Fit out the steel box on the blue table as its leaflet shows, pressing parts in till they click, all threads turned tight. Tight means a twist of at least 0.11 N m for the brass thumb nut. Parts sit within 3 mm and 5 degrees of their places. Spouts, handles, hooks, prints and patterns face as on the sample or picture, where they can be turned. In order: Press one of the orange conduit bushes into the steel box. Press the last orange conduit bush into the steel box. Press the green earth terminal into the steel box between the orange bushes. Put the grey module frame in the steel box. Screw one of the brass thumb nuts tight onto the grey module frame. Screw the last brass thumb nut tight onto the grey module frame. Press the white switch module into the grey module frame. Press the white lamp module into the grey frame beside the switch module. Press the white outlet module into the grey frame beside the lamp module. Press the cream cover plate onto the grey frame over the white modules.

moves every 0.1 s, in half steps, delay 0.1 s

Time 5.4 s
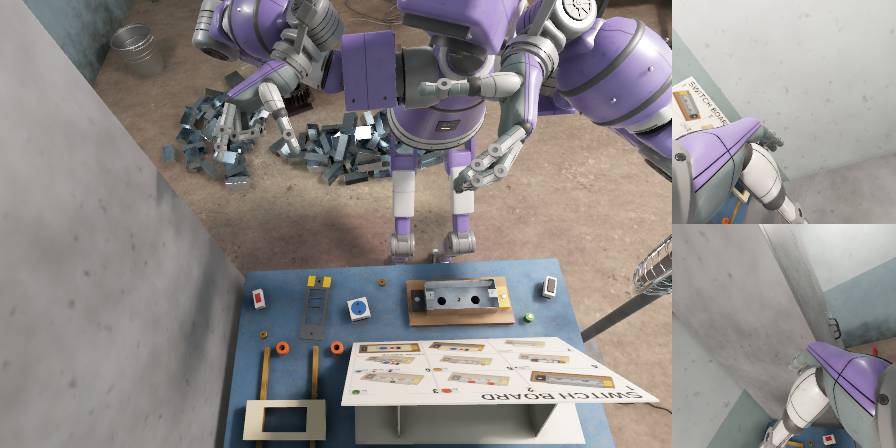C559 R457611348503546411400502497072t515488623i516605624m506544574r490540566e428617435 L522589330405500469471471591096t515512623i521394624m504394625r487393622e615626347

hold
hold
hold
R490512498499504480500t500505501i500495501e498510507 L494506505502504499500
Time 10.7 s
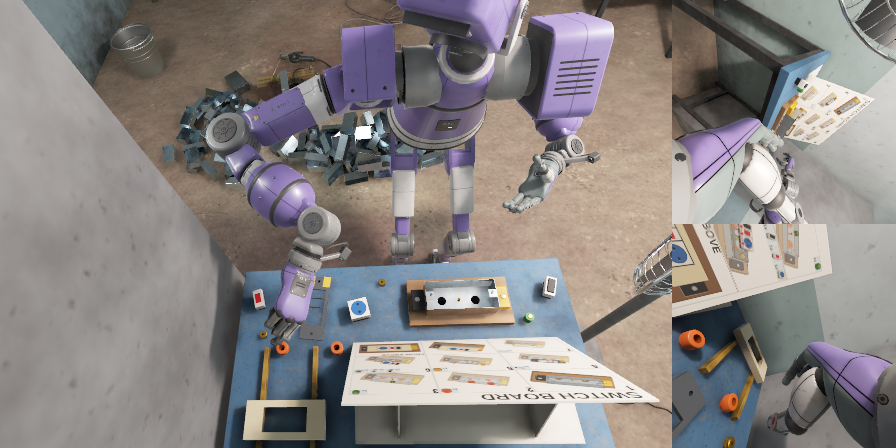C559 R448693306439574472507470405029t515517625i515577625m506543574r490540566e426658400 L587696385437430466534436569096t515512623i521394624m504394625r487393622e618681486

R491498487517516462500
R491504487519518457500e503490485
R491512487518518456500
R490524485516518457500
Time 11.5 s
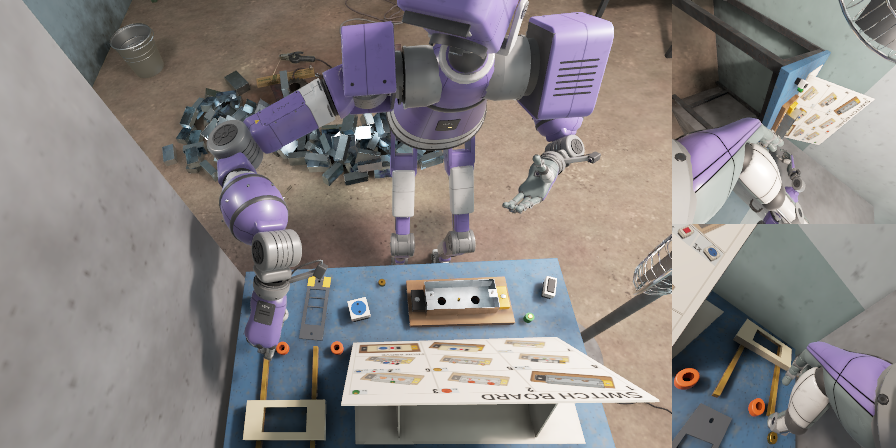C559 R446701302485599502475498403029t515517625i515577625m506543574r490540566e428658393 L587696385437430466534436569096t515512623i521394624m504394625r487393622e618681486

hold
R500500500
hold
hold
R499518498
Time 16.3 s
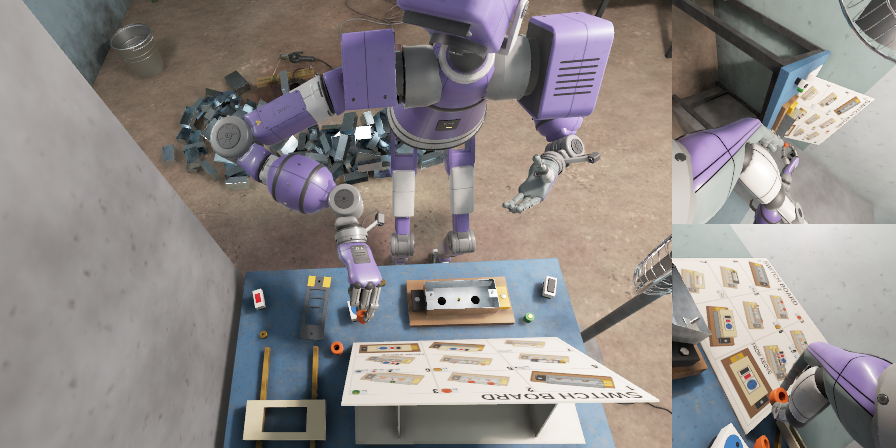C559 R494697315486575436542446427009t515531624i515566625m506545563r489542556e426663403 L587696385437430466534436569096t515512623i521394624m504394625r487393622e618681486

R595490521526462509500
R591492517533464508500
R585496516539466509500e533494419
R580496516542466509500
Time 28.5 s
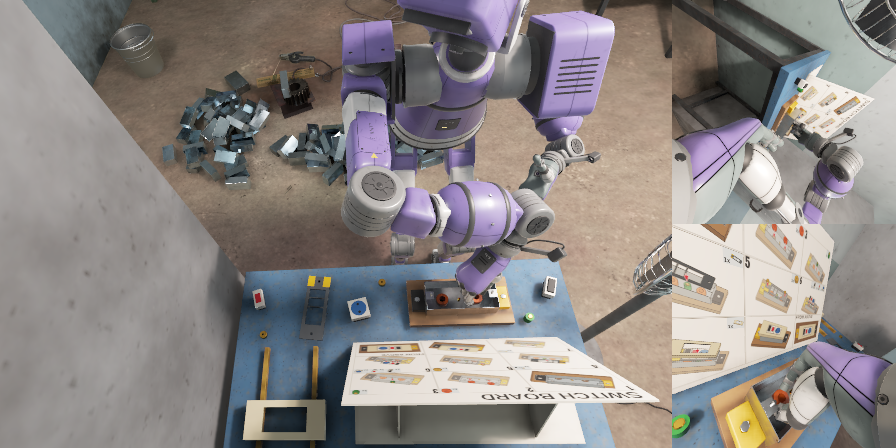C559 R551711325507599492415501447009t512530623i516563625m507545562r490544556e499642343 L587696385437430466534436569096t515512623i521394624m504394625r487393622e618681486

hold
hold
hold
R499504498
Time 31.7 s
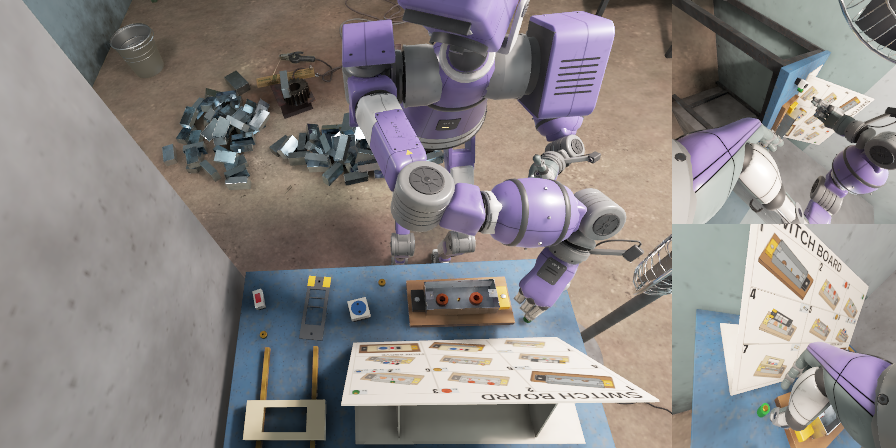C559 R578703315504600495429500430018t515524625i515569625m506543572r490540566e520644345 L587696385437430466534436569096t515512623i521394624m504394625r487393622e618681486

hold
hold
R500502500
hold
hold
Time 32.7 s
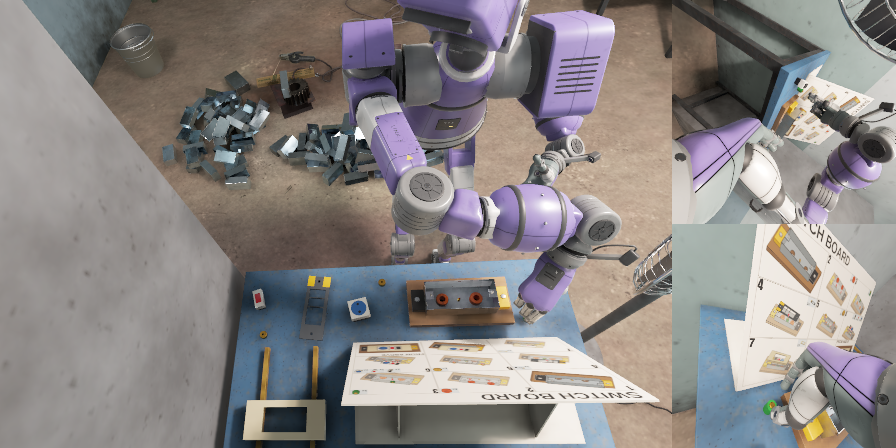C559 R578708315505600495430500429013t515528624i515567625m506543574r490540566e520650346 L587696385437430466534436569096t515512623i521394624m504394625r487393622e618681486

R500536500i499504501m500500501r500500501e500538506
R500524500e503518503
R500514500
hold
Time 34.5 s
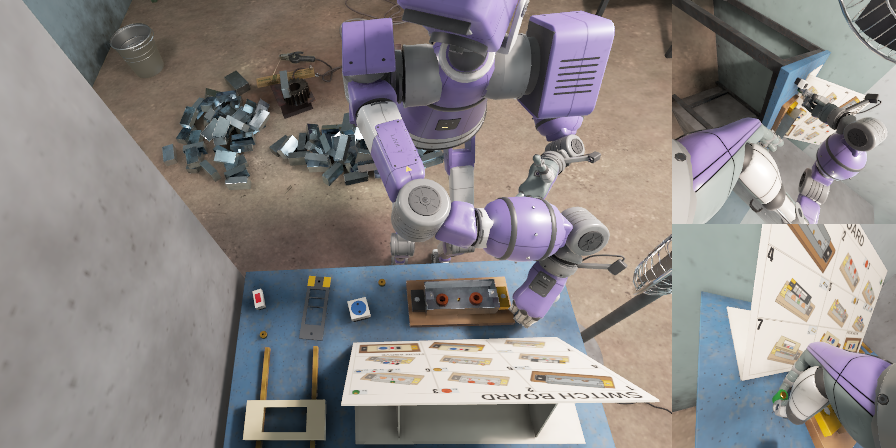C559 R578717315505600495430500429003t515535624i516561625m507544572r490540564e520657347 L587696385437430466534436569096t515512623i521394624m504394625r487393622e618681486

Rm500500497
Rm500500497r500500497
hold
R500496500m500500497r500501497
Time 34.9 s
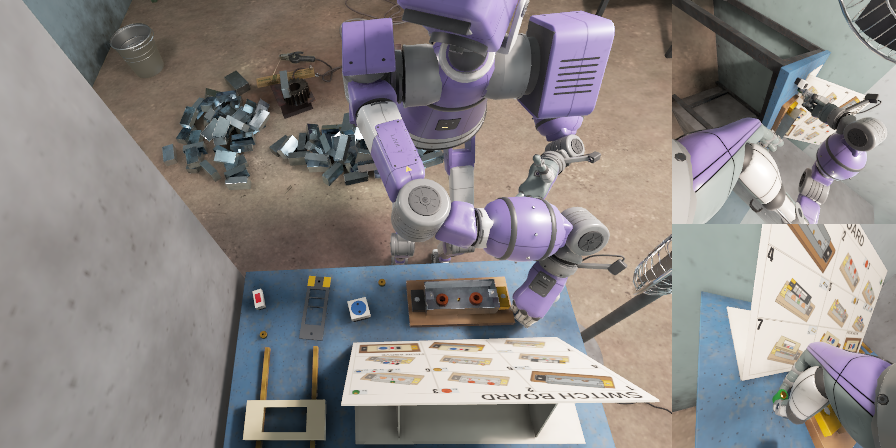C559 R578717315505600495430500429003t515535624i516561625m507544568r490540560e520657347 L587696385437430466534436569096t515512623i521394624m504394625r487393622e618681486

R494472502500502500500
R484446506499504498500m500500497r500501498
R459430511493506495500
R438430519489510494500e430464483
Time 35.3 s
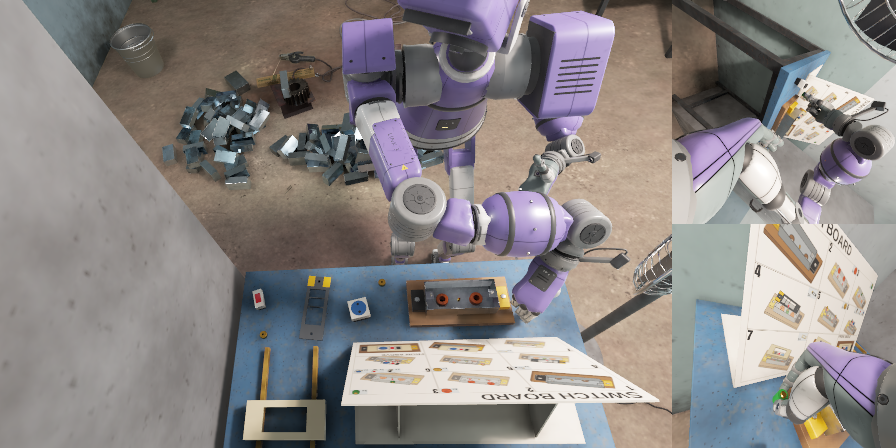C559 R576709315506600494428500430003t515535624i516561625m507544565r490541557e518655346 L587696385437430466534436569096t515512623i521394624m504394625r487393622e618681486

R419442525490512495500m500501498r500501499e419448485
R408458529495514497500e418432491
R401474529503516503500e422424498
R403486528510516505500e431424506
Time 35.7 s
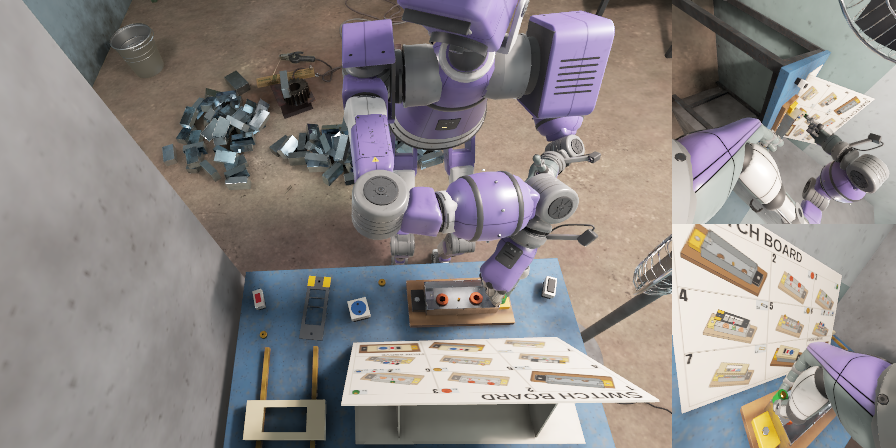C559 R558698321509599487422499437003t515535624i516561625m507545563r490542556e502645343 L587696385437430466534436569096t515512623i521394624m504394625r487393622e618681486

R423498521512514505500e454446508
R446506514511510506500e471466506
R472506508e490484503
R491502502504502502500e497488503
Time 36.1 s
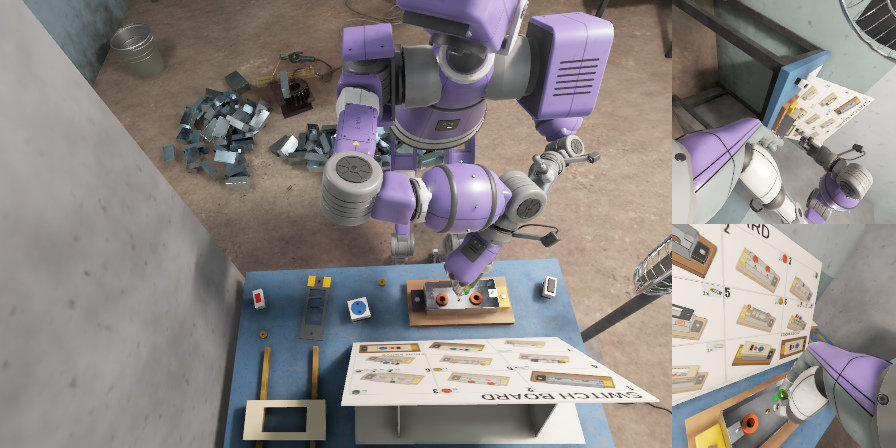C559 R543697325504600493417500444003t515535624i516561625m507545563r490542556e491633344 L587696385437430466534436569096t515512623i521394624m504394625r487393622e618681486

Re503498500
hold
hold
R500496500
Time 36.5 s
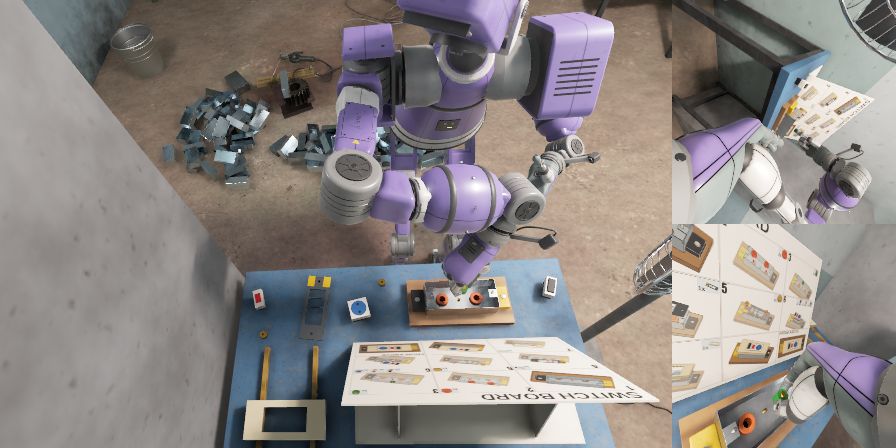C559 R543698325504600494417500444003t515535624i516561625m507545563r490542556e490632344 L587696385437430466534436569096t515512623i521394624m504394625r487393622e618681486

hold
hold
R502520499497500503500
R503540500495500507500
R503546500
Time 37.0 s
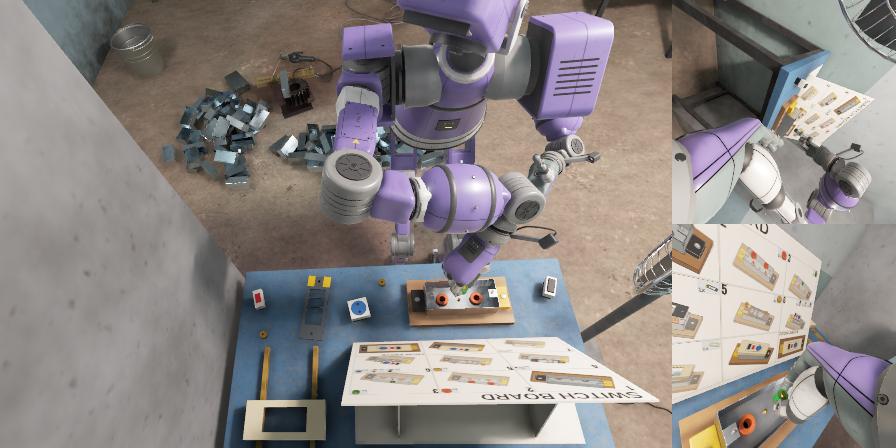C559 R543699325503600493417499444003t515535624i516561625m507545563r490542556e491632344 L587696385437430466534436569096t515512623i521394624m504394625r487393622e618681486

R500542500
R500536500
R500526500
R500522500
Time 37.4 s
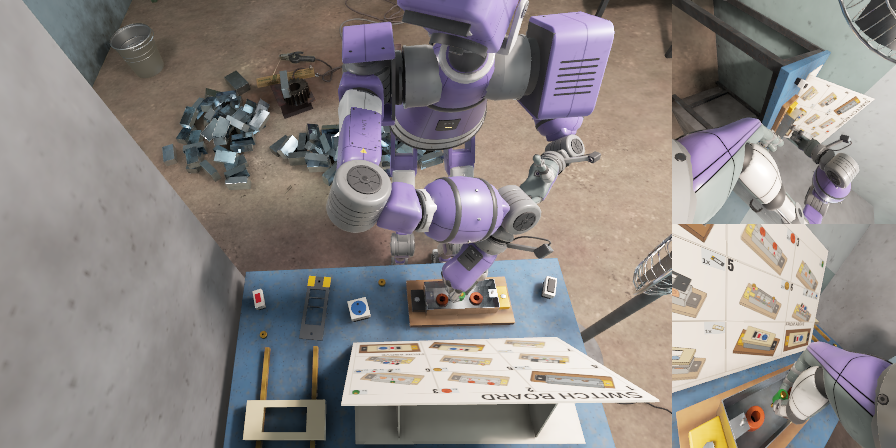C559 R543708325501600492417497444003t515535624i516561625m507545563r490542556e494638343 L587696385437430466534436569096t515512623i521394624m504394625r487393622e618681486

R500518500
R500510500
hold
hold
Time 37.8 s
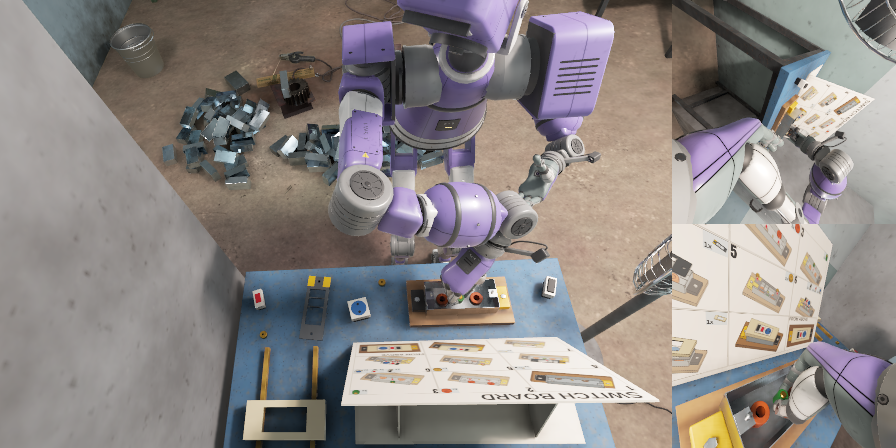C559 R543712325501600492417497444003t515535624i516561625m507545563r490542556e494640343 L587696385437430466534436569096t515512623i521394624m504394625r487393622e618681486

R500502500t502516494i503483494
R500506500t504528487i506472486m500500501r500500501
R500510500t506537480i508463479
R500514500r500501500
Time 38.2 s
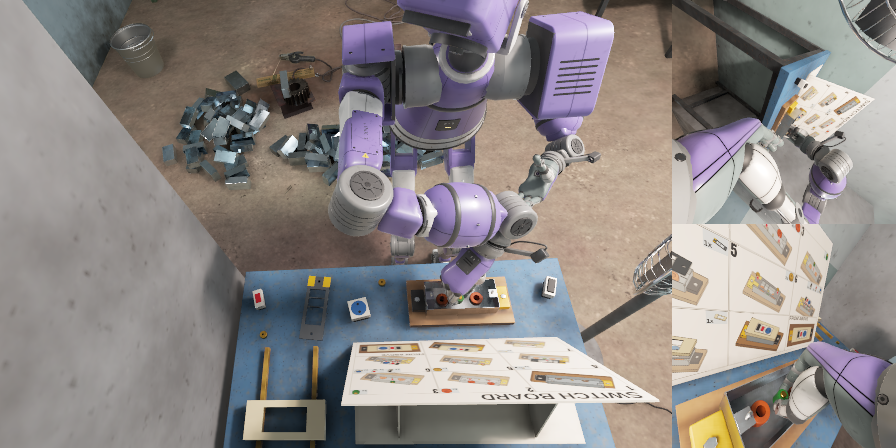C559 R543712325501600492417497444002t515536624i516560625m507545563r490542556e494641343 L587696385437430466534436569096t515512623i521394624m504394625r487393622e618681486

R500518500t506537480i508463479
R500522500i508463478m500500499
R499526498r500500499
R499528498
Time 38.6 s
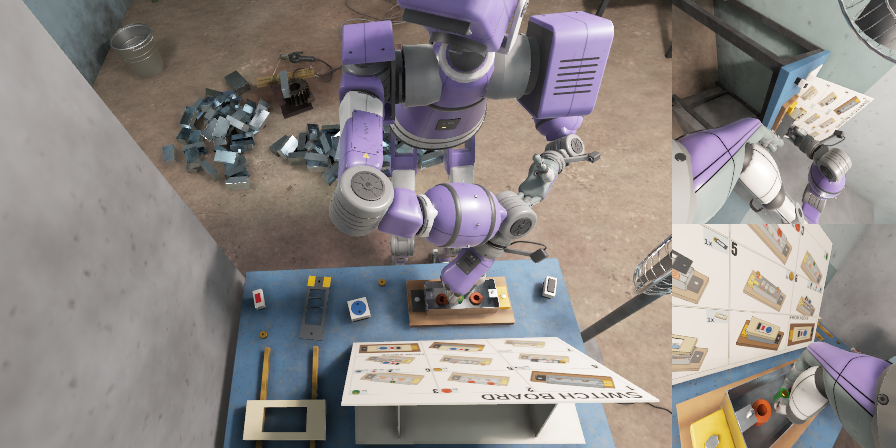C559 R543713325501600491417496444001t515537623i516560625m507545563r490543556e494642343 L587696385437430466534436569096t515512623i521394624m504394625r487393622e618681486

R499530498
R499530498
R499530498
hold
hold
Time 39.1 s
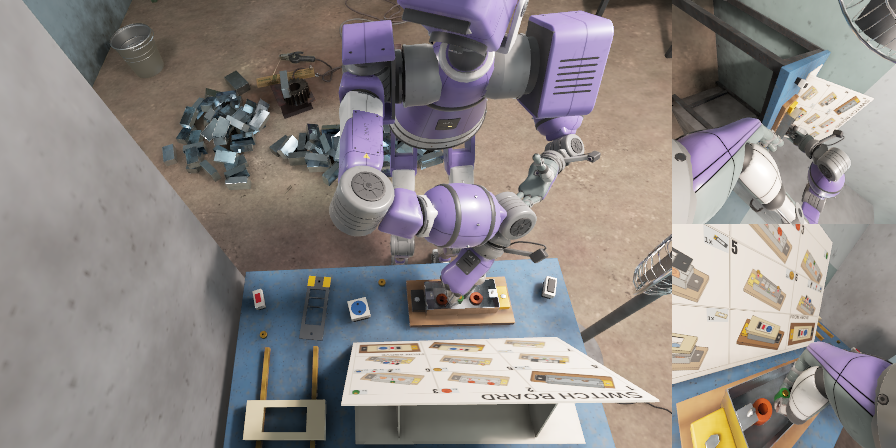C559 R543714325501600491417496444001t515537623i516560624m507545563r490543556e494642343 L587696385437430466534436569096t515512623i521394624m504394625r487393622e618681486

R500500497t503520492i504480492
R502498499t500499500i500499500
R502492499i499501500
R502474499t500499500i499501500
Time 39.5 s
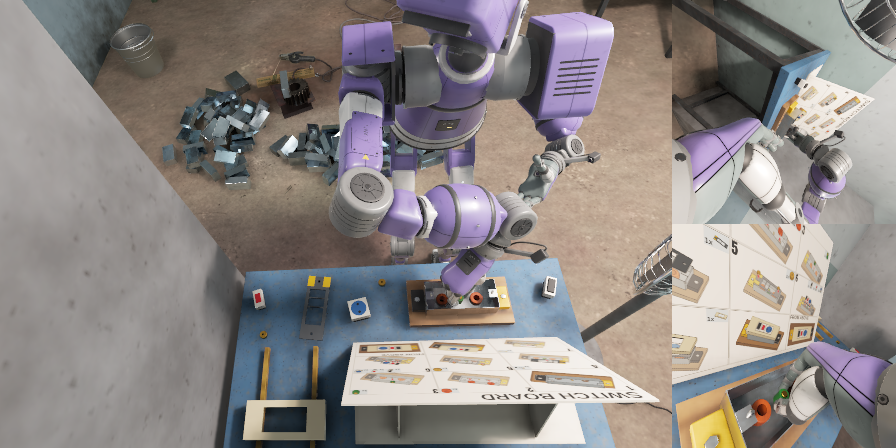C559 R543713325501600492417497444003t515535623i516562625m507545562r490543556e494642343 L587696385437430466534436569096t515512623i521394624m504394625r487393622e618681486

R502454499t500499499i500501499
R500442500t500499499i500501499e495460504
R498446501t500495500i499503500m500499504r500498504e500452506
R500456500t500494501i499502501m500499506r500499505e502448506
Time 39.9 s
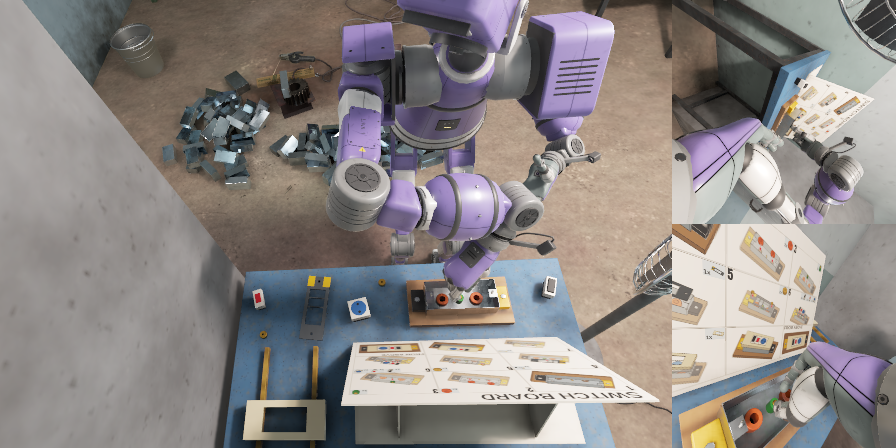C559 R544703325501600492417497444006t515534623i516564624m507545563r490543556e493637343 L587696385437430466534436569096t515512623i521394624m504394625r487393622e618681486

R500476500m499501507r500499506e504470505
Rm499500505r500499506e500486503
Rm500500502
Rm500500502r500499504
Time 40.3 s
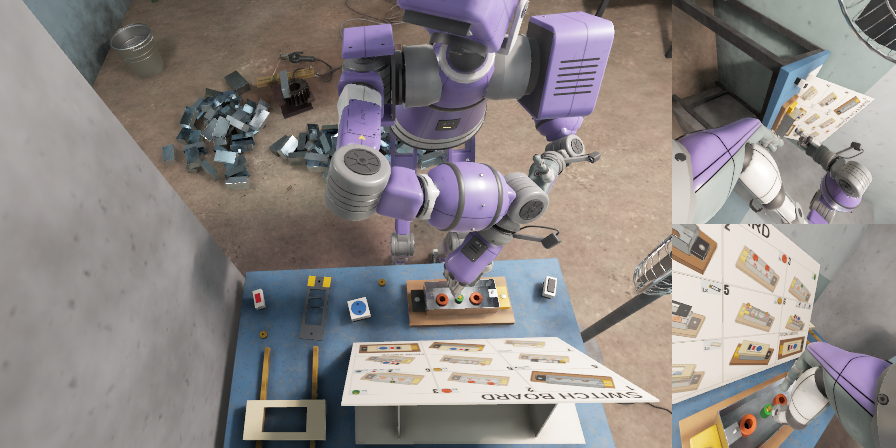C559 R543698325501600492417497444012t514528624i515566625m506544570r490541563e493629344 L587696385437430466534436569096t515512623i521394624m504394625r487393622e618681486

Ri500501500m500500502
Rt501495501i500506501
Rt500484503i499519502m500500502
Rt500470501i499531500m500500502
Rt500467499i500532498
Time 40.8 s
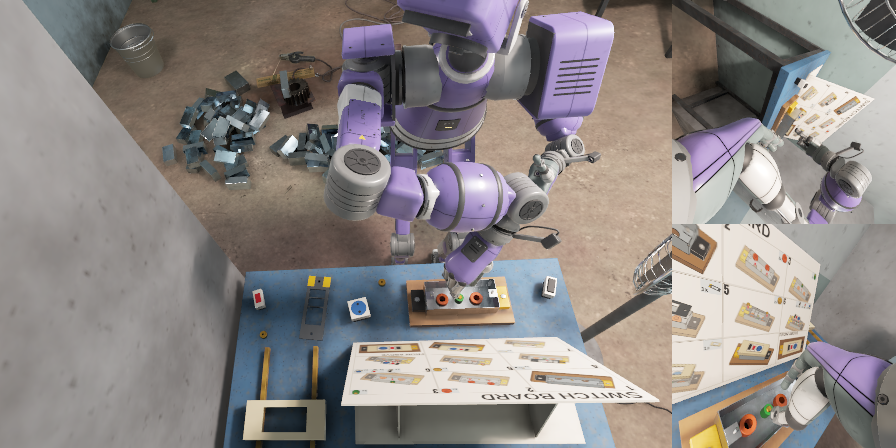C559 R543698325501600492417497444021t515523625i515573627m506544572r490540566e493629344 L587696385437430466534436569096t515512623i521394624m504394625r487393622e618681486

Rt500474496i501522496m500500502
Rm500500501
hold
hold
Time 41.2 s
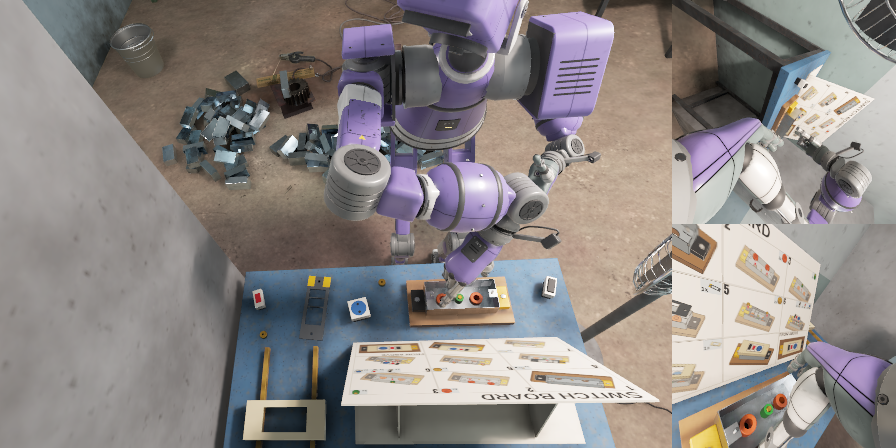C559 R543698325501600492417497444070t515489623i515605624m506544574r490540566e493629344 L587696385437430466534436569096t515512623i521394624m504394625r487393622e618681486

hold
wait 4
R491498502500486500500t501511502i500489502
R481494506500470500500t501516502i500484501
R471494506500458500500t500517498i500483497
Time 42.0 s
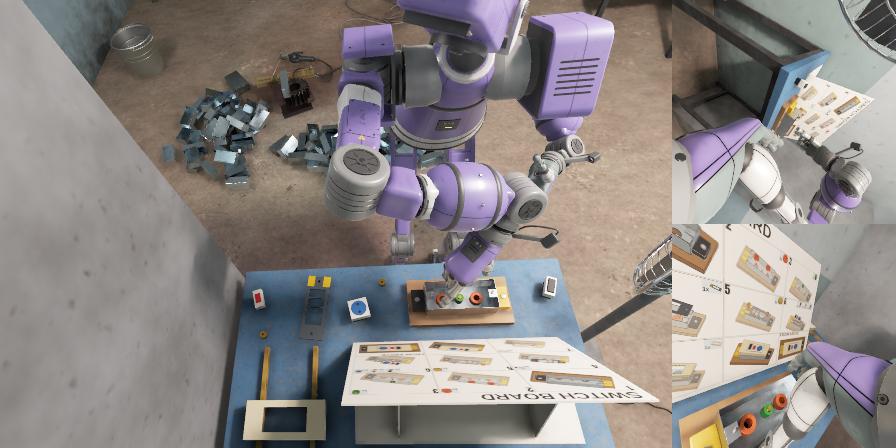C559 R543698325501600492419497441070t515489623i515604624m506544574r490540566e492629344 L587696385437430466534436569096t515512623i521394624m504394625r487393622e618681486

R466494506501450502500t500513492i500487490
R460498505503448500500t500510487i500494492
R457500505503446500500t500502495i500497492e412482533
R457498505501446502500t500503493i500498494
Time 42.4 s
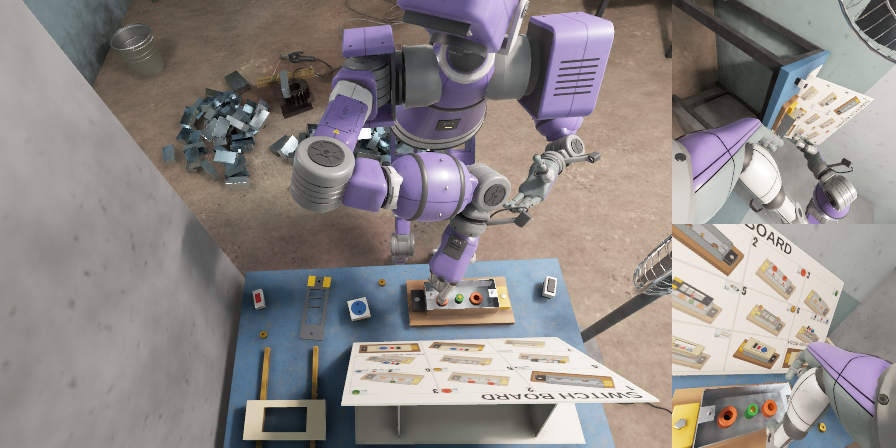C559 R536697326503600494445497417039t515509617i515583617m506544574r490540566e477626348 L587696385437430466534436569096t515512623i521394624m504394625r487393622e618681486

R453498506501446502500t500507497i501493497m500500499r500500499
R451500505501448502500t500502496i500499498m499500500r500499500
R447502503501446502500m499500500r500499500
R446502504501446502500m500500501r500500501e402508579
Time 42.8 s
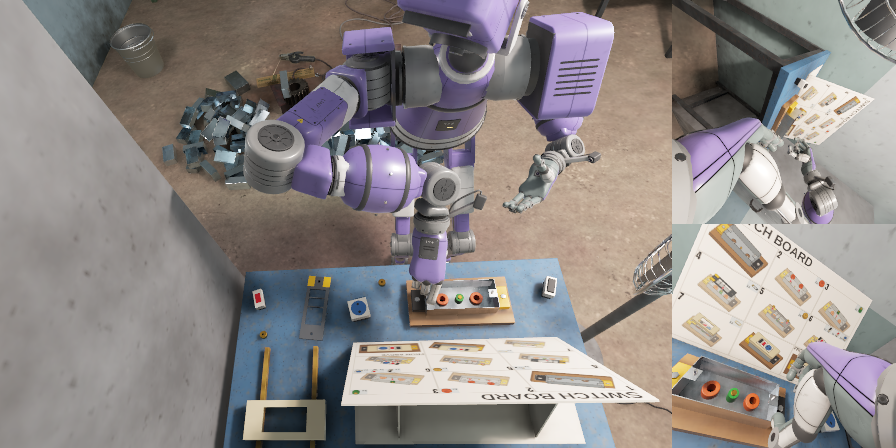C559 R526697328504600497482498402032t515515611i516579612m506544574r490540566e457625358 L587696385437430466534436569096t515512623i521394624m504394625r487393622e618681486

R443502504501446502500t500499500
R442502503501446502500
R438504501501446502500e423538595
R435504501501446502500e436544592
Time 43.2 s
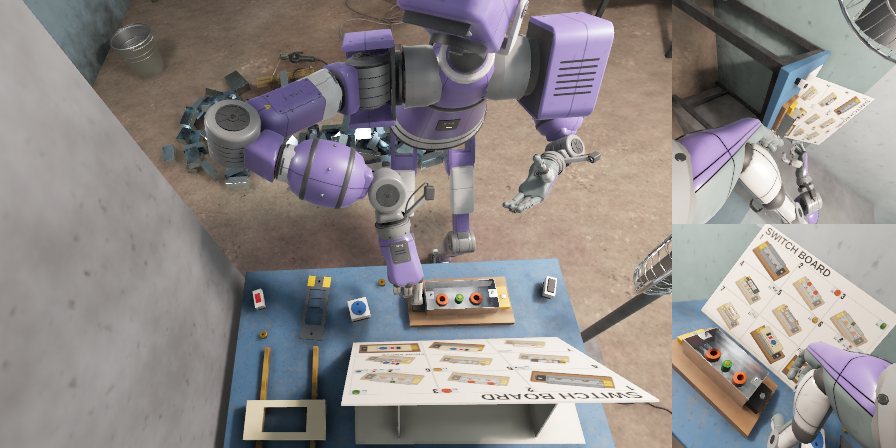C559 R514698328504600499522499402035t515513611i515581611m506544575r490540567e437628376 L587696385437430466534436569096t515512623i521394624m504394625r487393622e618681486

R430506502501444502500e451540587
R432506501498446501500
R428506499498444501500
R425506499500444503500
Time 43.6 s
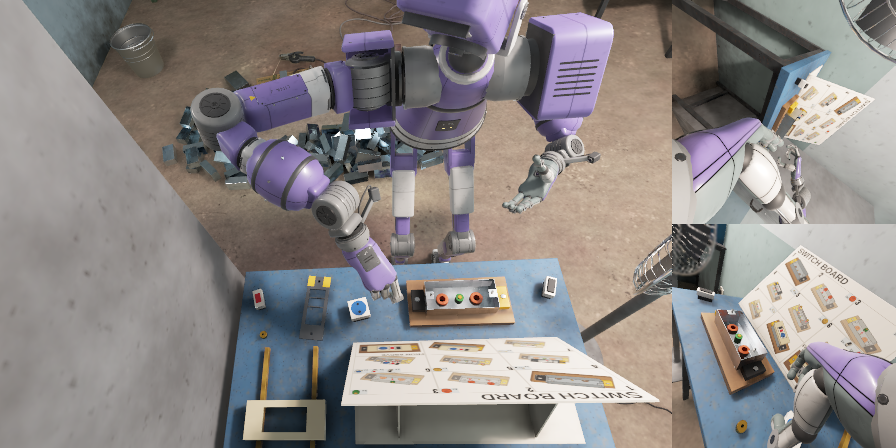C559 R500699329503600501558499418035t515513611i515581611m506544575r490540567e426637394 L587697385437430466534436569096t515512623i521394624m504394625r487393622e618682486

R422510498500444503500
R421510500500444503500
R418512499498444501500
R419516498498444501500
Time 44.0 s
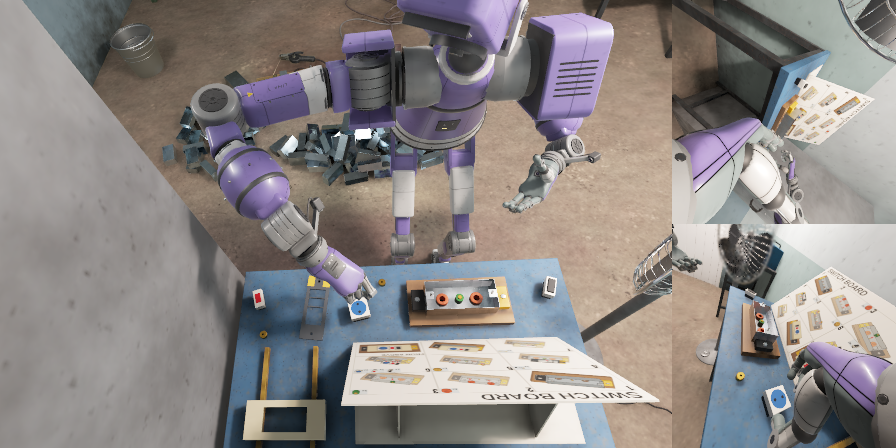C559 R482700328501600501585500448035t515513611i515581611m506544575r490540567e424640401 L587696385437430466534436569096t515512623i521394624m504394625r487393622e618681486

R421520497498448501500
R436524497498458501500e508496475
R455526497498470501500
R477518498498484501500
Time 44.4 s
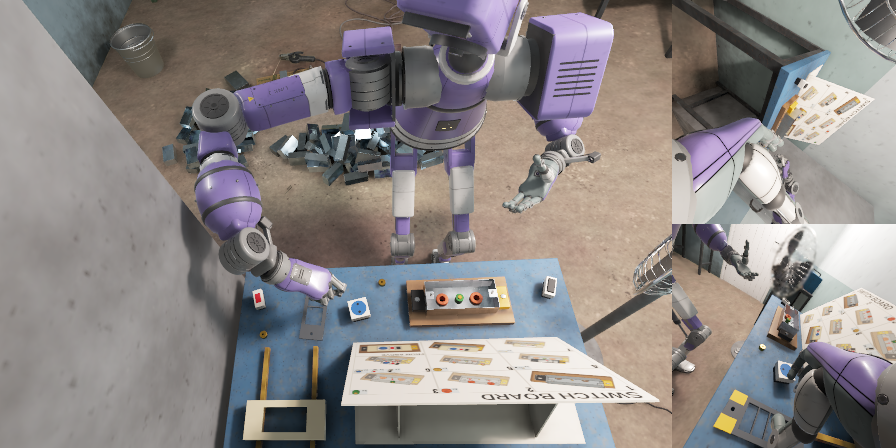C559 R466704328501600500598499481035t515513611i515581611m506544575r490540567e425641398 L587696385437430466534436569096t515512623i521394624m504394625r487393622e618681486

hold
R498500501
hold
hold
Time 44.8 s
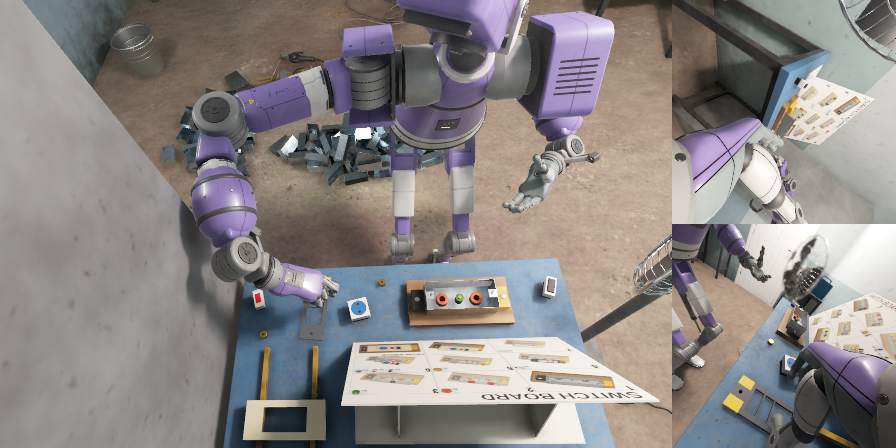C559 R463707328501600500599499489035t515513611i515581611m506544575r490540567e425641397 L587696385437430466534436569096t515512623i521394624m504394625r487393622e618681486

hold
R500522500501500502500
R499544498
R499556498
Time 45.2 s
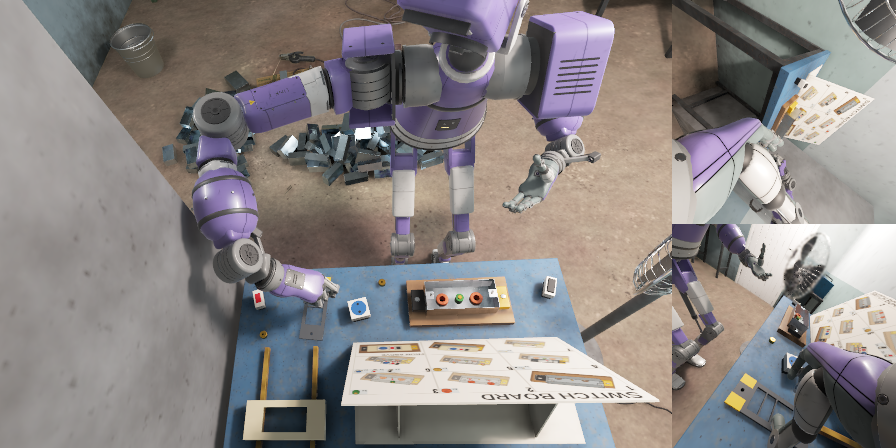C559 R463710328500600500599500488035t515513611i515581611m506544575r490540567e425642396 L587696385437430466534436569096t515512623i521394624m504394625r487393622e618681486

R500556500
R500544500
R500528500498500501500
R500514500
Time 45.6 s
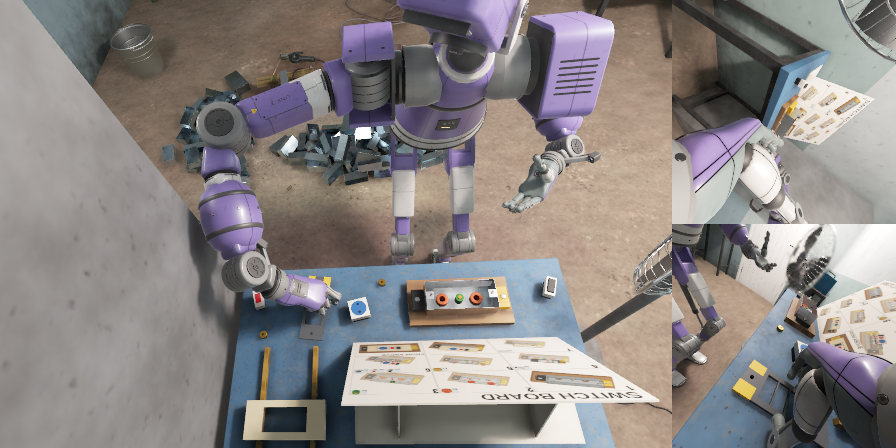C559 R463720328500600500599500488035t515513611i515581611m506544575r490540567e426644393 L587696385437430466534436569096t515512623i521394624m504394625r487393622e618681486

hold
hold
R500502500t501503496i501497496
Rt501505496i501495497
R500504500i501495497
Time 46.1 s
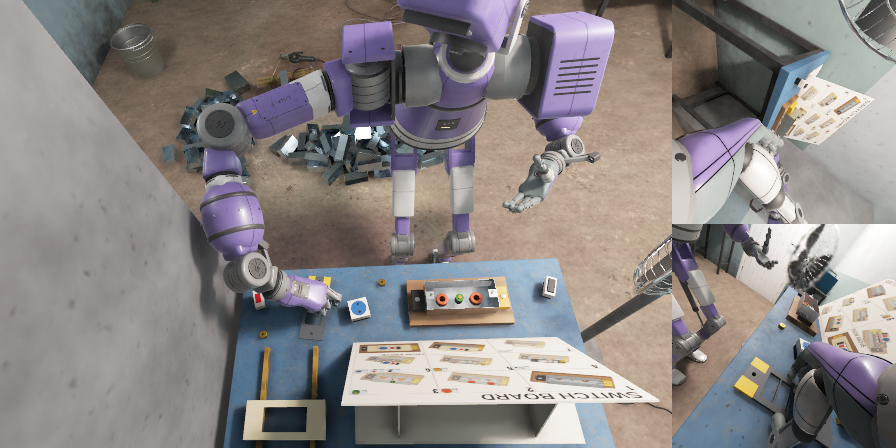C559 R463722328499600500599501488032t516514609i516579609m506544575r490540567e426645393 L587696385437430466534436569096t515512623i521394624m504394625r487393622e618681486

R500504500t500505498i500496499
R500504500t499501500i500498500m500500499r500500499
R500504500t500505500i501494499m500500497r500500497
Rt500509499i501490498
Rt500510498m500500497r500500497
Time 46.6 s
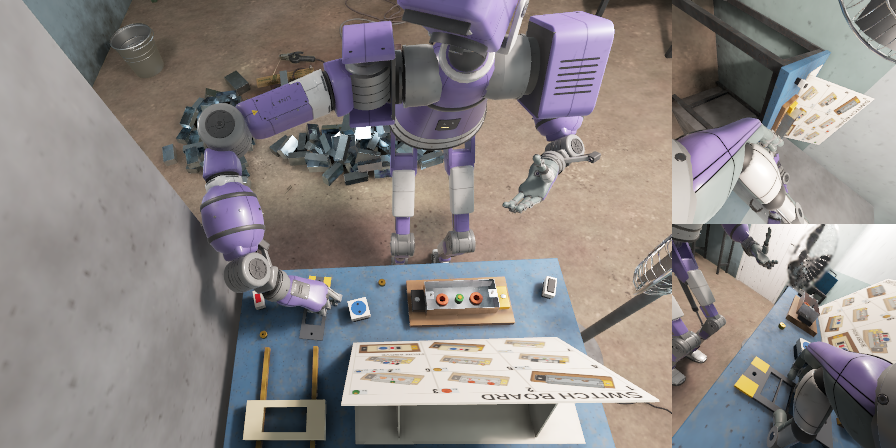C559 R463722327500600500599500488030t516516607i516578608m506544573r490540565e427645393 L587696385437430466534436569096t515512623i521394624m504394625r487393622e618681486

Rm500500497r500500497
Rm500500497r500500497
Rm500500497r500500497
Rm500500497r500500497
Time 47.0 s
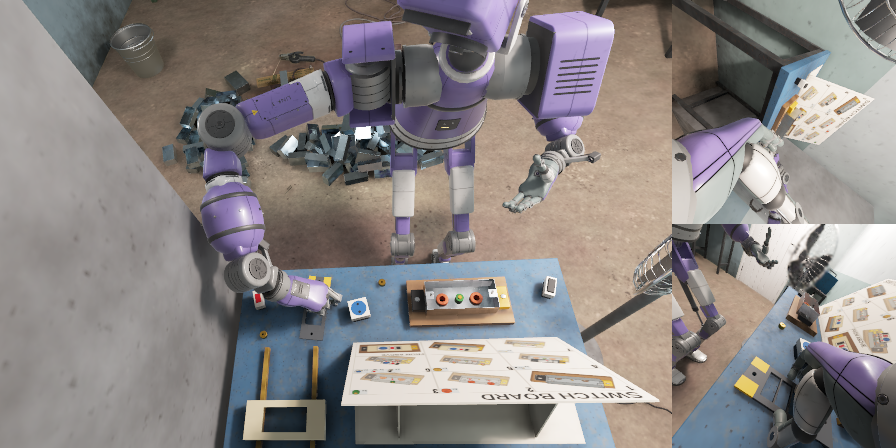C559 R463722327499600500599501488030t516516608i516578608m506544569r490540561e427645393 L587696385437430466534436569096t515512623i521394624m504394625r487393622e618681486

R503496500
R511476501500504500500m500500497r500501497e497486508
R524452500500510500500
R549442502500518500500m500500497
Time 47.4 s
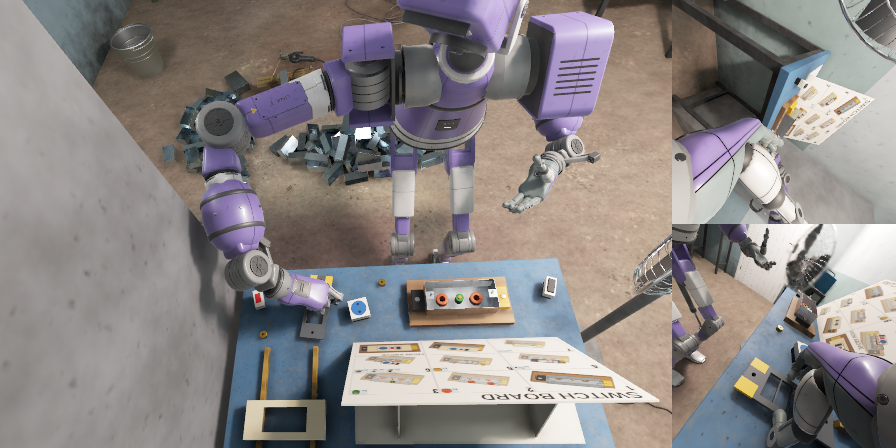C559 R465718327499600500599501486030t516516608i516578608m506544566r490541558e426644393 L587696385437430466534436569096t515512623i521394624m504394625r487393622e618681486

R572444504500526500500m500501498r500501499
R586450502500532500500
R591460501502534499500
R595468503502536499500m500500499r500501499e505478485 Le498500501
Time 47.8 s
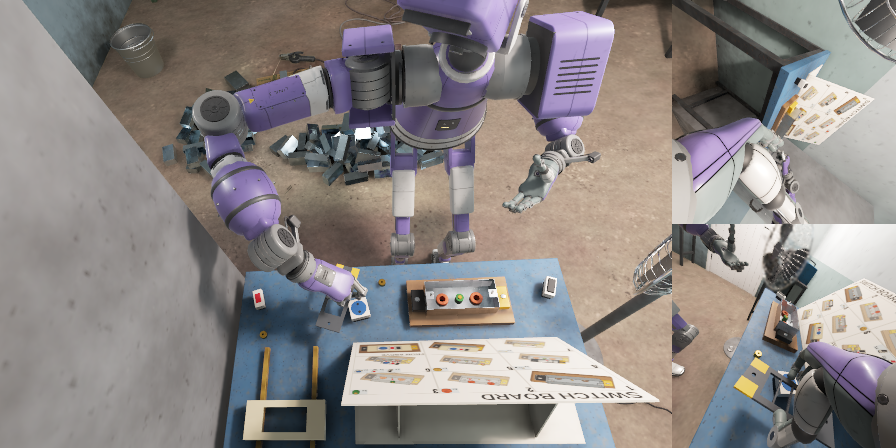C559 R480707328499600500594501467030t516516608i516578608m506545563r490542556e425641397 L587696385437430466534436569096t515512623i521394624m504394625r487393622e618681486

R599472502500540497500e509478477
R601476501499542498500e514480464
R599482502500544500500e522482449
R599484499502548499500e532488433
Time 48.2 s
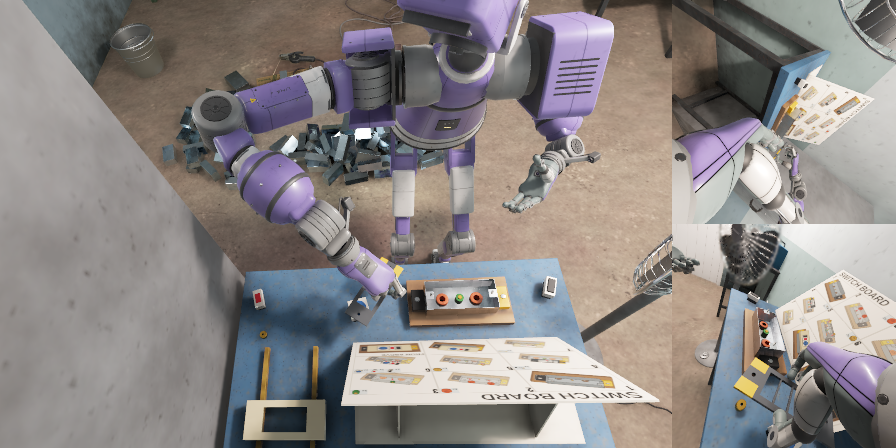C559 R502701329499600500581501441030t516516608i516578608m506545563r490543556e427637391 L587696385437430466534436569096t515512623i521394624m504394625r487393622e618681486

R594488496502548499500e543490424
R593490494499550498500e558486414
R590494494499552498500e574488408
R587494491499554498500e588488406
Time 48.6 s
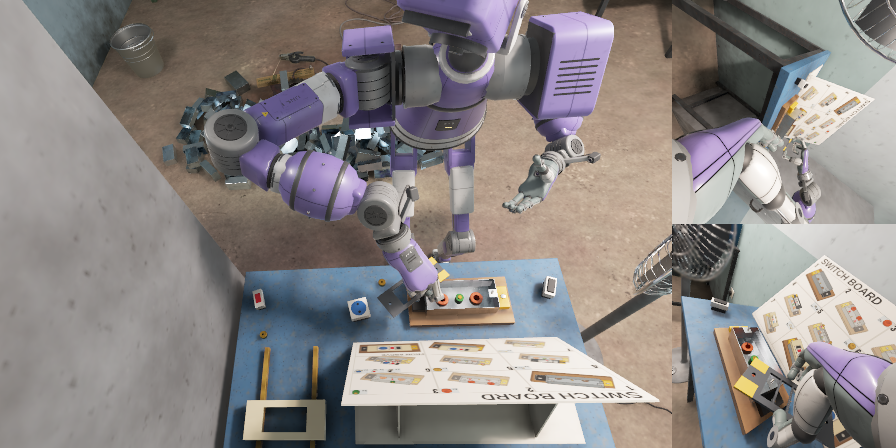C559 R522699328499600501555501417030t516516608i516578608m506545563r490543556e437634375 L587696385437430466534436569096t515512623i521394624m504394625r487393622e618681486

R580500489499556498500
R575504489499556498500
R567508490499552498500
R550516491499542498500
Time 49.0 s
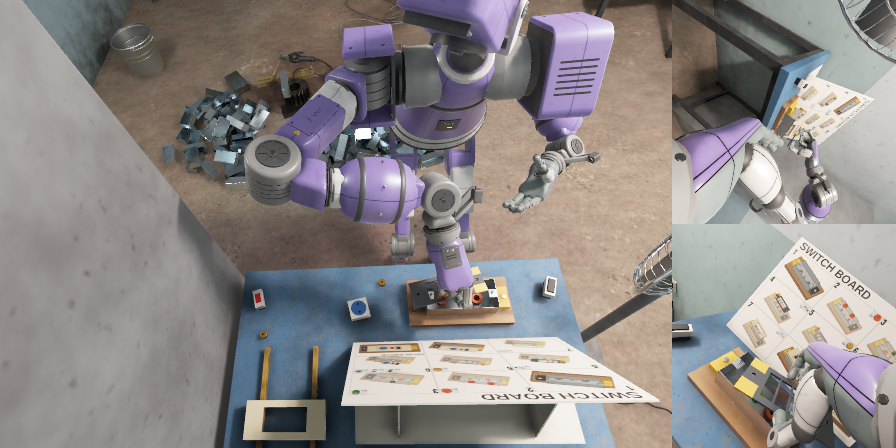C559 R539699326500600501518501402030t516516608i516578608m506545563r490543556e458633356 L587696385437430466534436569096t515512623i521394624m504394625r487393622e618681486

R533522493498530501500
R513516497500514500500e531504487
R503506500500504500500
R499500498
